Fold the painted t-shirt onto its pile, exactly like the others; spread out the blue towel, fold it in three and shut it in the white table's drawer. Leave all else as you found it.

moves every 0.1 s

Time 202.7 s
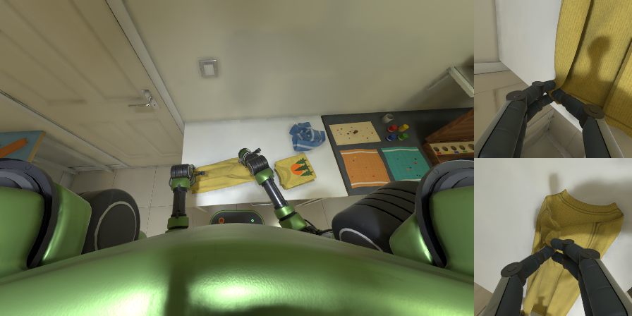C566 R512713342495597523556522420000t500493645i512505647m488504647e563654239 L435722332484575564519566427000t500506645i512495647m488495647e450651226 E500566

R506516474505498501500 L501505495505504505500
R505516478504498501500 L501505497504504505500
R505517480503498501500 L500505498503503504500
R504517483503498500500 L500505499502503503500
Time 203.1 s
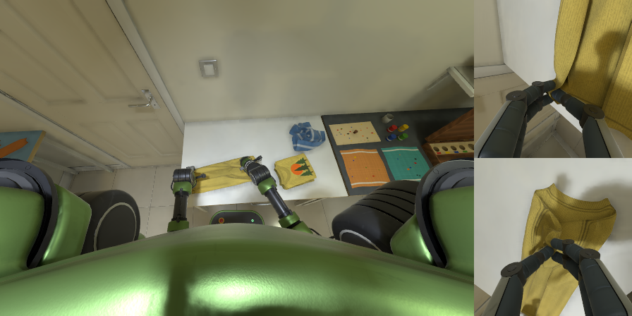C566 R513718335493596527557526422000t500493645i512505647m488504647e567652232 L435724331483572568512569429000t500506645i512495647m488495647e449650223 E500566

R504518484 L500505499501503503500
R503518486502498500500 L500505499
R503517488 L500505499500502502500
R502514491502499500500 L500504499500502502500
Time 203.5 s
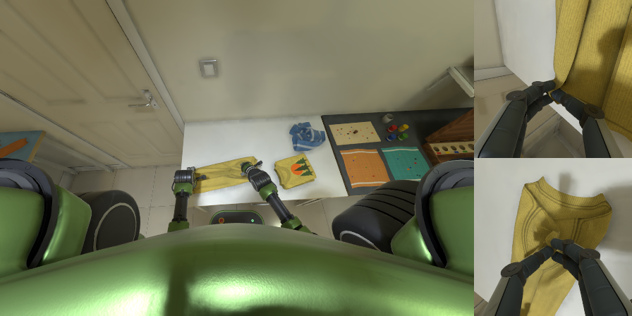C566 R514723331493595529559528424000t500493645i512505647m488504647e569651229 L435725331483571568509570429000t500506645i512495647m488495647e449650222 E500566

R501511494501499500500 L500503500
R500507497 L500502500
R500504498
hold
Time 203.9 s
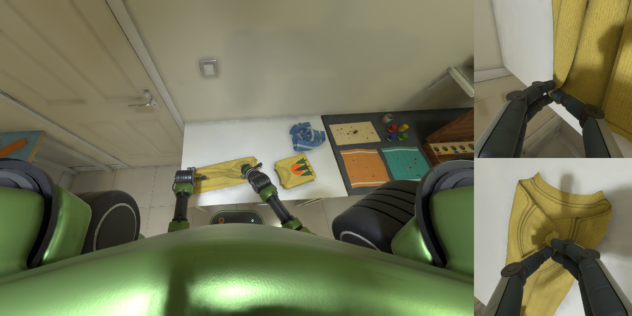C566 R514726330493595530559528425000t500493645i512505647m488504647e570651229 L435726331483571568507570429000t500506645i512495647m488495647e449650223 E500566

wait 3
Li500522488
Rt500520488i500484491m500486491 Lt500481489i500515491m500515492
Rt500501496i500502497m500503497 L500499499t500500497i500498497m500497498
Rt500485500i500517500m500518500 Lt500517500i500487499m500483500
Rt500480501i500520500m500521501 Lt500520501i500479500m500479500
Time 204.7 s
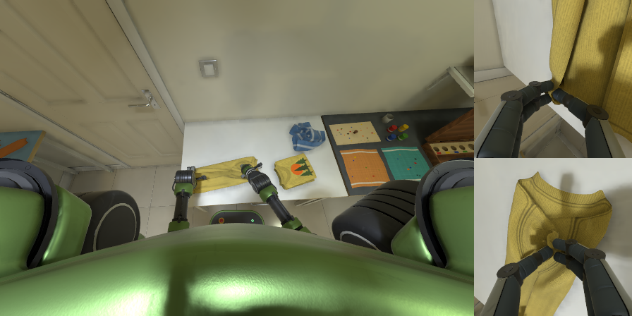C566 R514726330493595530559528425008t500487644i512512646m488511645e570651229 L435726331483571568507570429007t500513644i512490645m488488646e449650222 E500566

Rt500480502i500520501m500520502 Lt500521502i500479501m500480501
Rt500490501i500510500m500510500 Lt500510501i500488501m500490500
Rt500497500m500503500 Lt500503500i500496500m500497500
Rt500501500
R501499499t500501500i500499500 Lt500499500
R501498498 L501499498
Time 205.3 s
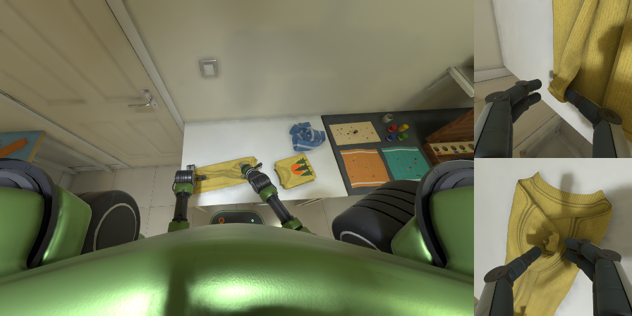C566 R514726330493595530559528425035t500473645i512526646m488525647e570651229 L435726331483571568507570429035t500527645i512474646m488474646e449650222 E500566

R501498497 L501498497
R501498497
R501497496 L501497496
R501497496 L501497496
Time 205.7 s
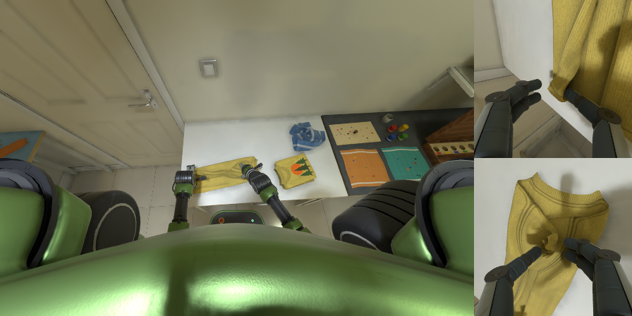C566 R515725329493595530559528425034t500474645i512525646m488525647e570651228 L435726330483571569507570429035t500526645i512474646m488474646e448650222 E500566

R501495496 L501495495
R501493495 L501493494
R501489493 L502489491
R502486491 L502486489
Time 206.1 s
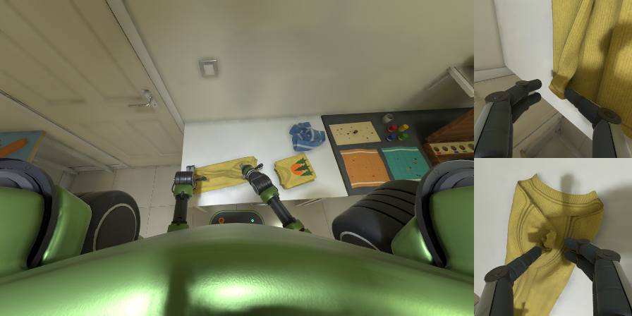C566 R515723328493595530559528425034t500474645i512525646m488525647e571650226 L435724328483571568507570429035t500526645i512474646m488474646e449650220 E500566

R503482489 L503482485
R503479487 L504479484
R503475487 L504476482
R504474486 L505474481
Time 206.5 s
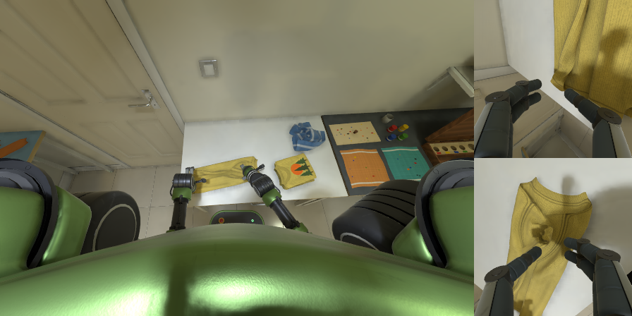C566 R516717324493595530559528425034t500474645i512525646m488525647e574649223 L436718324483571568507570429035t500526645i512474646m488474646e448647214 E500566

R503479490 L504479485
L502487490
R501495497
hold
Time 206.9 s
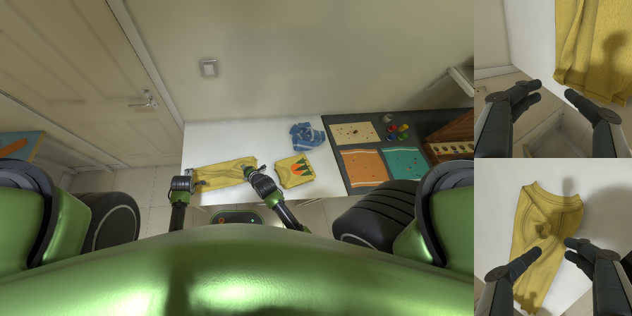C565 R517712322492595530559528425034t500474645i512525646m488525647e576647221 L437713320483571568507570429035t500526645i512474646m488474646e448645210 E500566

hold
hold
hold
hold
L500500501
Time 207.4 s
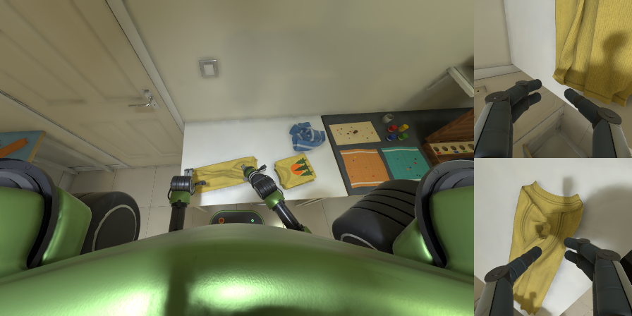C565 R517712322493595530559528425034t500474645i512525646m488525647e576647220 L437712320483571568507570429035t500526645i512474646m488474646e448645209 E500566

hold
hold
hold
hold
Rt500493500i500507500m500507500 L500500500500499499500t500507500i500493500m500493500
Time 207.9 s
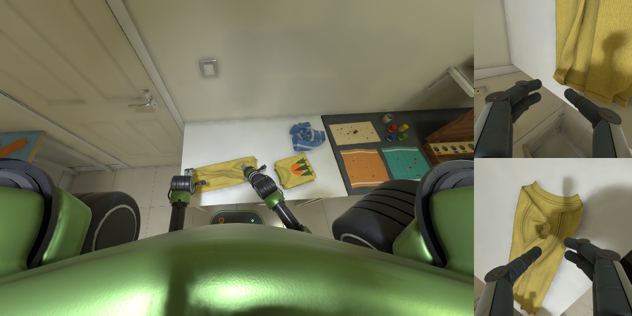C566 R517712322493595530559528425034t500474645i512525646m488525647e576647220 L437713320483571568507570429035t500526645i512474646m488474646e448645210 E500566

R500500501t500492500i500508500m500508500 L500501500500497498500t500508500
R500500501499500499500 L500501501499493495500m500493500
R499500502498500499500 L501502503497490492500i500497500
R499500503497499499500 L501501504496486488500
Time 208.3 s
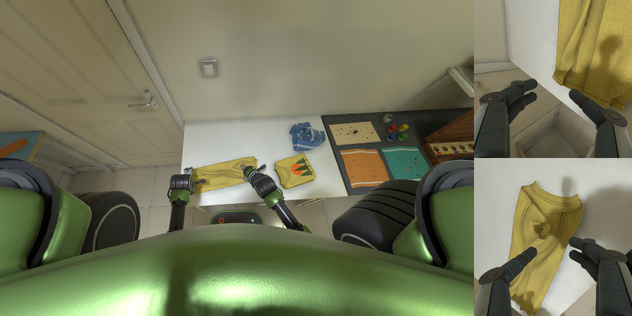C565 R517712322493596529559527424049t500466645i512533646m488533647e576648221 L437713321482573566516568429049t500534645i512468646m488467646e448646211 E500566

R500500504497499499500 L501502506495483485500
R500500505496499499500 L502501507495481484500
R501500505496499498500 L502500507495480483500
R500500505496499498500 L502499507495481484500
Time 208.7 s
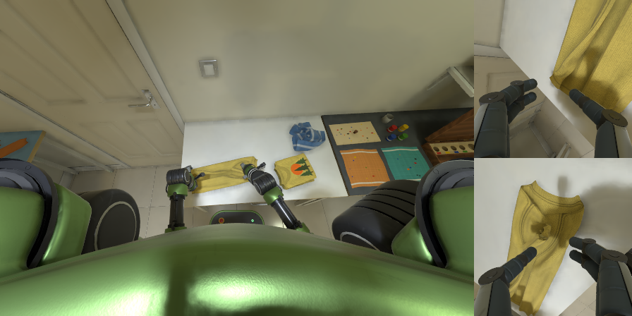C566 R517712323494597525561523424050t500466645i512533646m488533647e574649222 L438714323483579559542560432050t500534645i512467646m488467646e451648216 E500566

R501500505496499498500 L501498507495481484500
R501500505496499498500 L501497508495482484500
R501500505495499498500 L501496508495482485500
R501500505495499498500 L500495508494483486500
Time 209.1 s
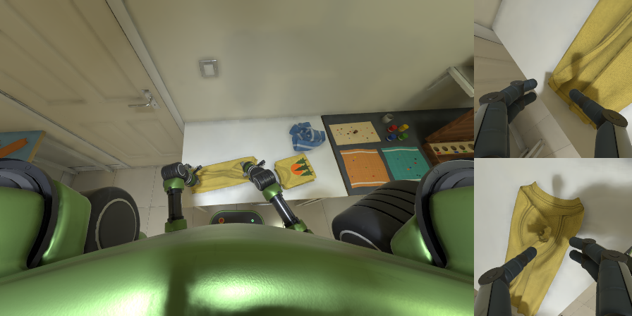C566 R517713325496598520562518424050t500466645i512533646m488533647e571650225 L438713325486585551564547439050t500534645i512467646m488467646e452650222 E500566

R500500505496499499500 L500495508494483487500
R501501504496499498500 L499495508494484487500
R501501504496499498500 L498495507495484488500
R501500505496499498500 L498494506494485489500
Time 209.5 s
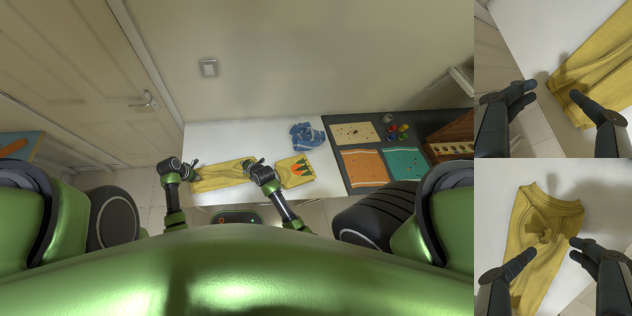C566 R517713326498599516563513424050t500466645i512533646m488533647e569651227 L438711327489590543580534450050t500534645i512467646m488467646e452652228 E500566

R500500505496499499500 L497495505494485490500
R500500505496499499500 L497495505494486491500
R500500505495499498500 L496496505494486492500
R501500505495499498500 L496496504493486493500
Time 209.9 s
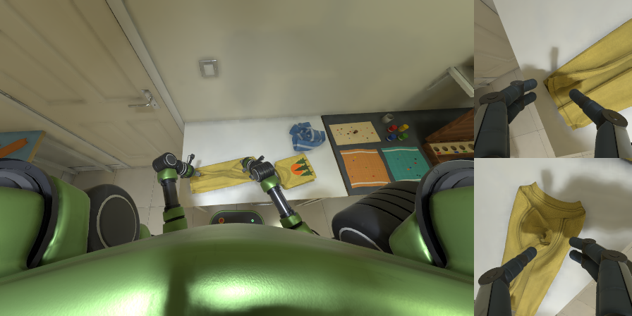C566 R517713328499599511564509424050t500466645i512533646m488533647e567652231 L437710329492593535589522461050t500534645i512467646m488467646e452653233 E500566

R501500504495499498500 L495496503493486493500
R501500504496499498500 L495497502493486494500
R501500504496499498500 L495498502492486495500
R501500504496499498500 L495498501492486497500
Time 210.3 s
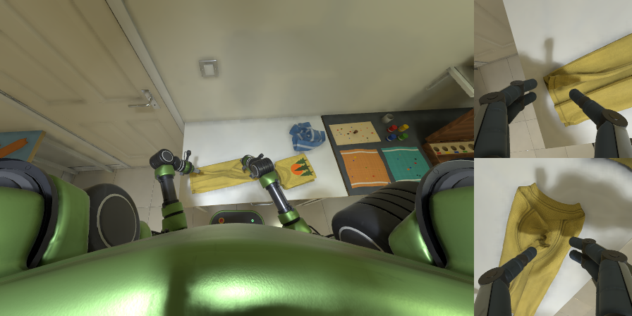C566 R518713329501600506565504424050t500466645i512533646m488533647e565653234 L436710329494596528595514472050t500534645i512467646m488467646e451654237 E500566

R500500505496499499500 L495499500492486498500
R500500505496499499500 L494500500492486499500
R501500504496499498500 L494501499492486499500
R501500505496499498500 L494501499491486499500
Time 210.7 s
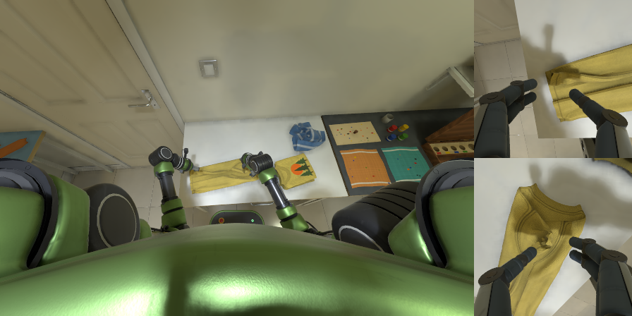C566 R518713331503600501566499425050t500466645i512533646m488533647e563654238 L434710329492598516599510488050t500534645i512467646m488467646e450654241 E500566

R501500504496499498500 L494500499491486500500
R501500504496499498500 L495500499492486500500
R501500504495499498500 L495501499492485500500
R501500504 L495501499492485500500
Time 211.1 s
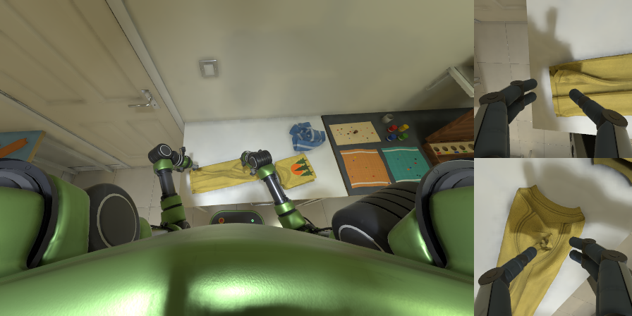C566 R518714332505600496567494426050t500466645i512533646m488533647e561654241 L432710329490599506600509503050t500534645i512467646m488467646e449654244 E500566

R501500505496499499500 L495501500492484501500
R501500505496499499500 L495501500492484501500
R501500504495499498500 L496501500493483501500
R500500504495499498500 L497502501493483502500
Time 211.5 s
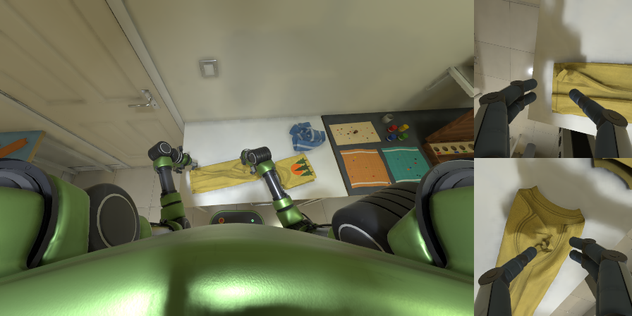C566 R518714334507599492567489427050t500466645i512533646m488533647e559654245 L430711329490599495597511520050t500534645i512467646m488467646e448655246 E500566

R500500504496499498500 L497502501493483502500
R501501504496499498500 L497502502493482502500
R501500505496499498500 L497502502493482502500
R501500505496499498500 L498503502494482503500
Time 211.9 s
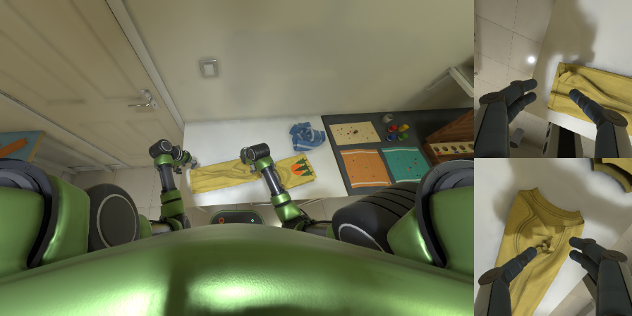C566 R519714335509599487568484428050t500466645i512533646m488533647e558655249 L429712329489598485592516537050t500534645i512467646m488467646e447655249 E500566

R501500504495499498500 L498503503494482503500
R501500504 L499503503495481504500
R501500504496499499500 L499504503495481504500
R501500504496499499500 L499504503496481505500
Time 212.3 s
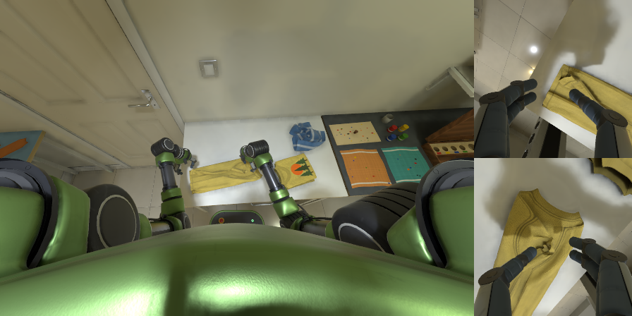C566 R519714337511598483568480430050t500466645i512533646m488533647e556655253 L429713330489597477581522554050t500534645i512467646m488467646e446655251 E500566

R501500505495499498500 L499505504496481505500
R501500504495499498500 L500505505497481505500
R501500505496500498500 L500506506497481505500
R501500505496500498500 L501506506498481506500
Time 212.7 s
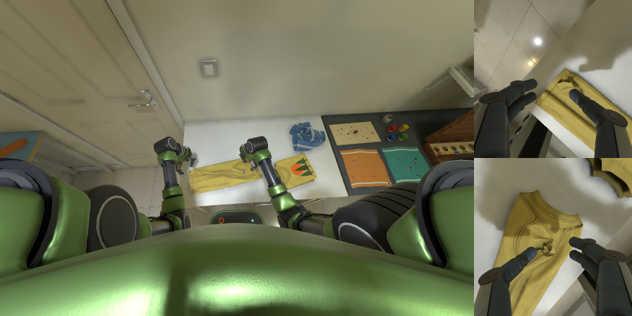C566 R519715338513597478568475431050t500466645i512533646m488533647e555654257 L428715332489595471567528568050t500534645i512467646m488467646e446655253 E500566

R501500504496499498500 L501507506499482507500
R501500503 L501507505500484506500
R500500502497499499500 L501506505500486506500
R500500502 L501504504500490504500
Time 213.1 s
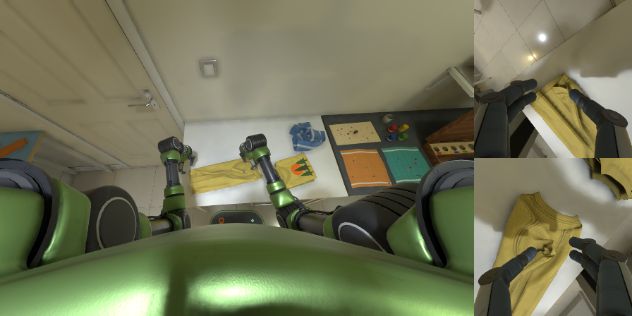C566 R519715339515596475569472433050t500466645i512533646m488533647e553654260 L428717334489594468554533578050t500534645i512467646m488467646e446655254 E500566

L501502503500493503500
R501500501499500500500
L500500500
R501500499
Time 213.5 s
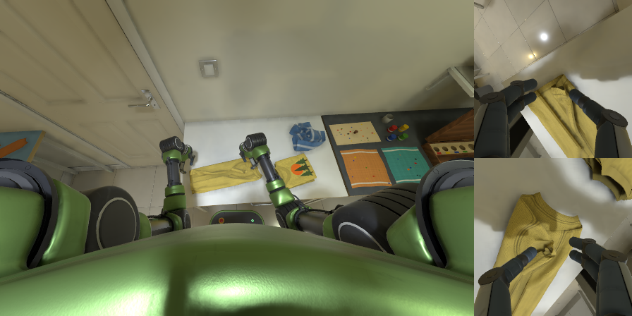C566 R519715340515595473569471433050t500466645i512533646m488533647e553654262 L429718335488594467548534581050t500534645i512467646m488467646e446654254 E500566

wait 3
R500501499 L500500499
R500503499 L500502499
R500507498 L500505499
R501510498 L500508499
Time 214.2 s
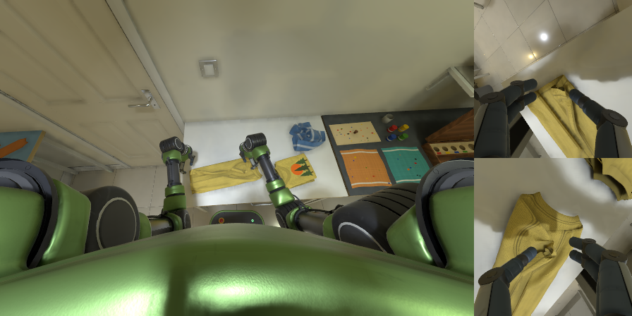C566 R519716340515595473569471433050t500466645i512533646m488533647e553654262 L428718334488594467548534581050t500534645i512467646m488467646e446654254 E500566

R501514497 L499511499
R501516496 L499513498
R501517495 L499513498
R501516494 L500512498
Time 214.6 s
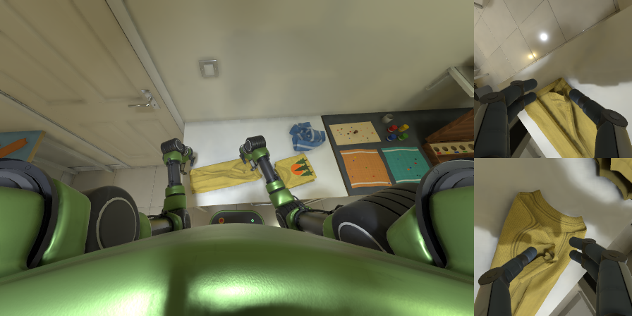C566 R519721339515595473569470433050t500466645i512533646m488533647e553654261 L428722334488594467548534581050t500534645i512467646m488467646e446654254 E500566

R501513494 L500510497
R501509493 L500507497
R501506492 L501505494
R501504491 L502504492
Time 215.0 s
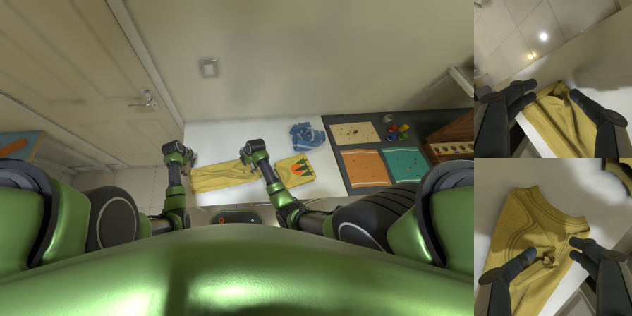C566 R520724337515595473569470433050t500466645i512533646m488533647e553654260 L428725334488594467548534581050t500534645i512467646m488467646e446654254 E500566

R501503489 L502503489
R501502488 L502502488
R501501487 L502501487
R501500488 L502500488
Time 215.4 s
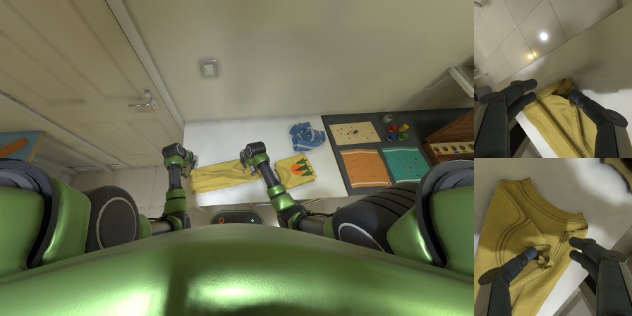C566 R520725334515595473569471433050t500466645i512533646m488533647e554654257 L428726330488594467548534581050t500534645i512467646m488467646e446655251 E500566

R501500488 L502499488
R500500488 L502499488
R500500487 L502498489
R500500487 L502498489
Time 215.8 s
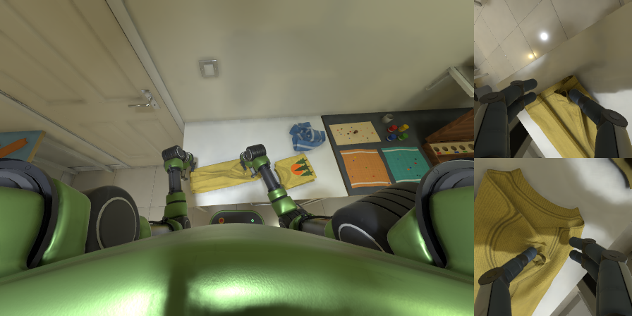C566 R520725330515595474569471433050t500466645i512533646m488533647e556655254 L429726327488594468548534581050t500534645i512467646m488467646e447655248 E500566

R501499487 L501498489
R501499488 L501498489
R501498488 L501497490
R500499488 L501498490
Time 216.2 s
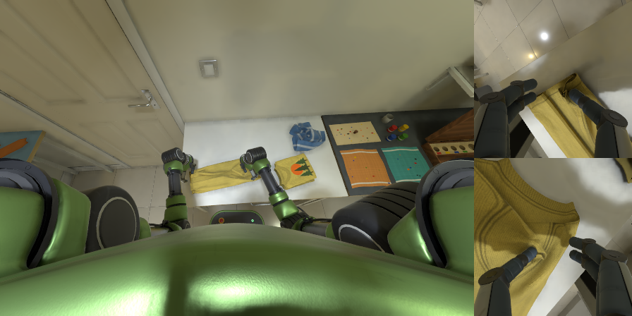C566 R520725327515595474569471433050t500466645i512533646m488533647e557655251 L429725324488594468548534581050t500534645i512467646m488467646e448654245 E500566

R500499488 L501499490
R500499488 L500499490
R500500488 L500500489
R501500488 L500502488
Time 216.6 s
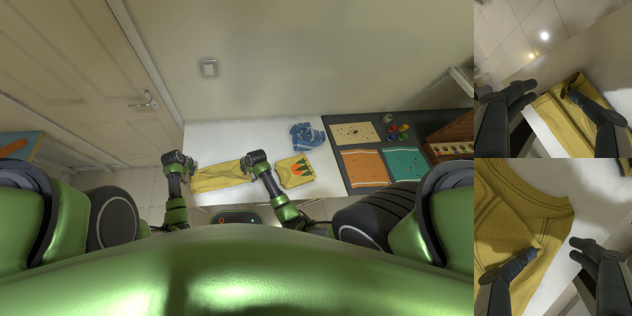C566 R520725324515595474569471433050t500466645i512533646m488533647e558655248 L429725321488594468548534581050t500534645i512467646m488467646e449654242 E500566

R501501488 L501503488
R501501488 L501503488
R500501488 L501502489
R500500488 L502502488
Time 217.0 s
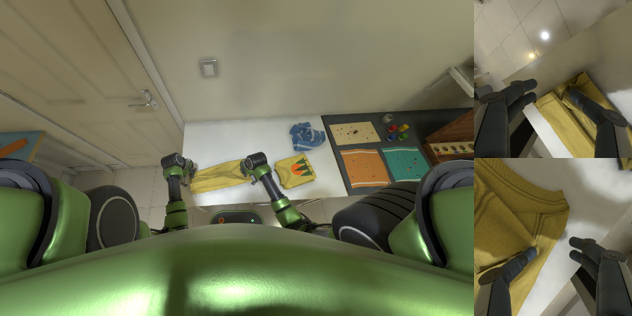C566 R520725320515595474569471433050t500466645i512533646m488533647e560654245 L430726318488594467548534581050t500534645i512467646m488467646e450654239 E500566

R501500488 L502501489
R501500488 L502501489
R501500489 L502500491
R501500491 L502500491
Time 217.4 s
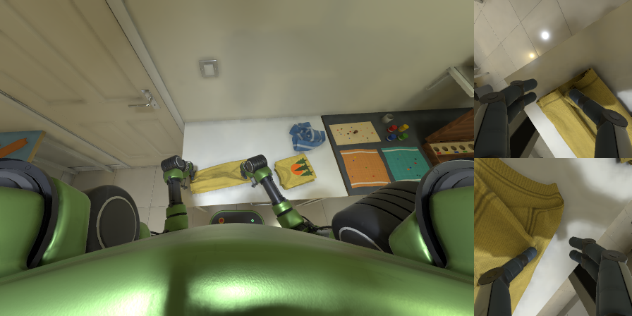C566 R520726317515595474569471433050t500466645i512533646m488533647e561654243 L430727315488594467548534581050t500534645i512467646m488467646e450654236 E500566

R501499493
L501500495
R500499497
R500500498
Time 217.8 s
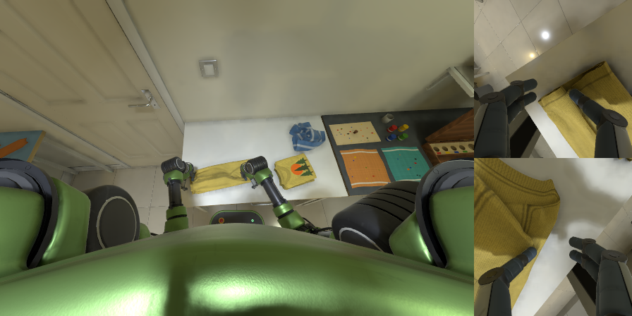C566 R520725315515595474569471433050t500466645i512533646m488533647e562654241 L431727313488594467548534581050t500534645i512467646m488467646e451653235 E500566

hold
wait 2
R500498499 L500498499
R500496499 L500496500
R500493500 L500493500
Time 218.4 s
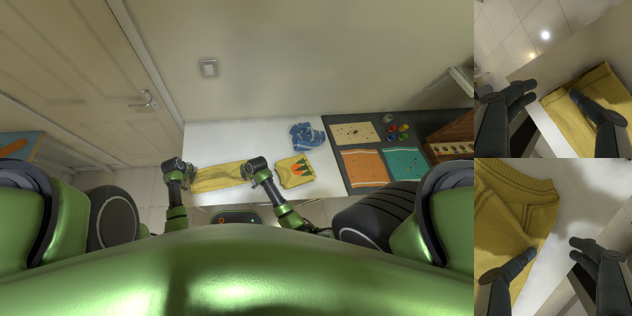C566 R520725315515595473569471433050t500466645i512533646m488533647e562654241 L430727313488594467548534581050t500534645i512467646m488467646e451653235 E500566

R501490500 L500490500
R501487500 L500487500
R501486500t500496500i500505500m500504500 L500486500501499500500t500504500i500495500m500496500
R500489501502502501500t500487500i500513500m500513500 L501488500503497500500t500513500i500487500m500487500
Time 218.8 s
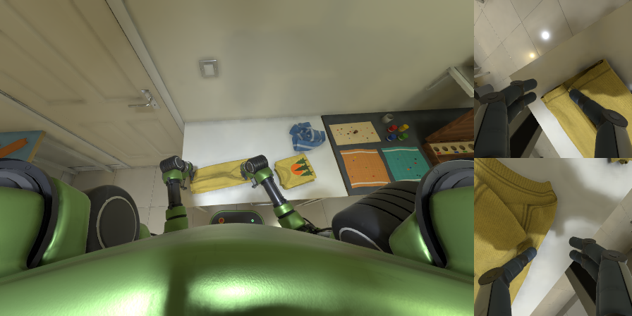C566 R520722315515595474569471433051t500465645i512533646m488533647e562654241 L430723313488594468548534581051t500535645i512467646m488466646e451653234 E500566

R501493503505504502500t500486500i500514500m500514500 L502493500506493500500t500514500i500486500m500486500
R501496507508507503500 L504496501509488499500i500489500
R503498512510509504500 L507498501512485498500
R503499518511510504500 L510499502514483498500
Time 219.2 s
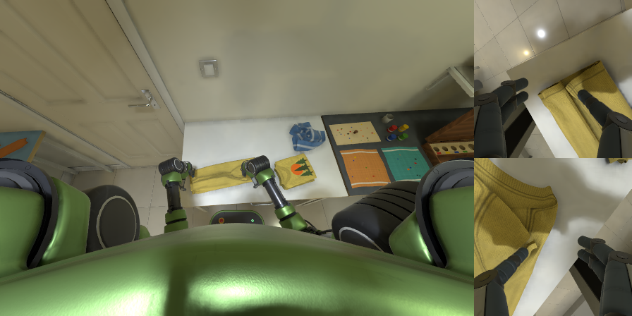C566 R521720317511597479565477428077t500452645i512547646m488547647e563654238 L432721314492596474540527588077t500548645i512453647m488453647e452652230 E500566

R504501524512510505500 L514500501515482498500
R504502528512511505500 L517501502515481498500
R505504532512510505500 L520502503514482498500
R505504531511509504500 L519502503513484499500
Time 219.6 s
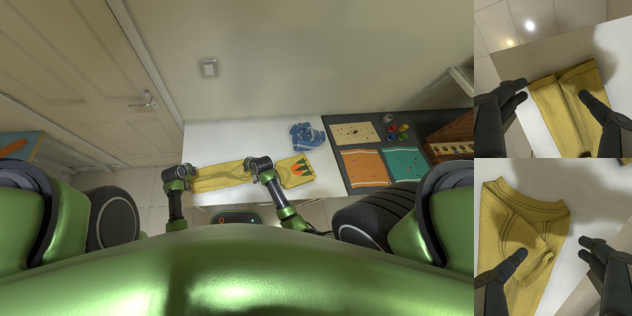C566 R522721326504599490557490419078t500452645i512547646m488547647e562654238 L436722315498599489521512597078t500548645i512453647m488453646e453650222 E500566

R504504529510508503500 L518503502511487499500
R503503522507506502500 L514502502508490499500
R502502516505504502500 L510502501506493499500
hold
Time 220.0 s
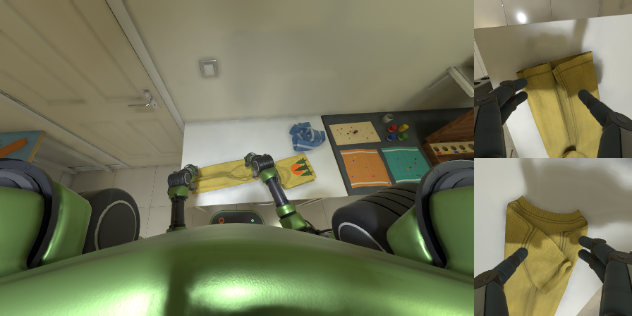C566 R523722334500600499551499414078t500452645i512547646m488547647e561654240 L441723317500600498509502600078t500548645i512453647m488453646e451648216 E500566

R501501504502501501500
hold
hold
hold
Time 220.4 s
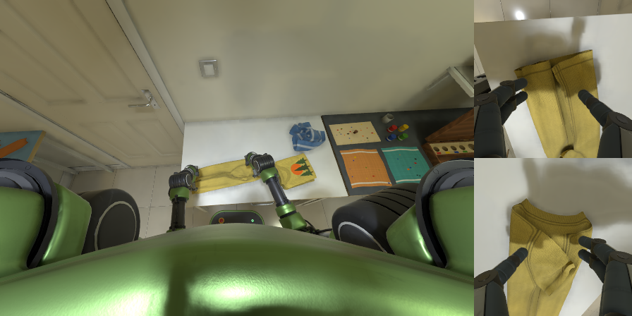C566 R523722336500600500550501414078t500452645i512547646m488547647e561654240 L442723317500600500507500600078t500548645i512453647m488453646e451648215 E500566

R500501499 L500501499
R499503499 L500503499
R498507499 L501507500
R498510499 L501509500
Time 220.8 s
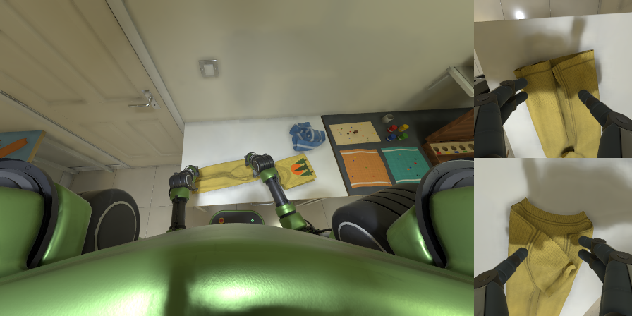C566 R522724335500600500550501414078t500452645i512547646m488547647e561654240 L442724317500600500507500600078t500548645i512453647m488453646e451648216 E500566

R497512499 L501512500
R497513500 L501513500
R497514500 L501514500
R497514500 L501513500
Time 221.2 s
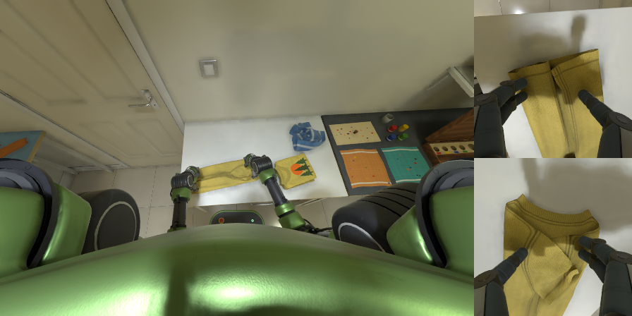C566 R522728335500600500550501414078t500452645i512547646m488547647e561654241 L442728317500600500507500600078t500548645i512453647m488453646e450648217 E500566

R498511500 L501511500
R498508499 L500507500
L500504499
Rt500496500i500504500m500504500 Lt500504500i500496500m500496500
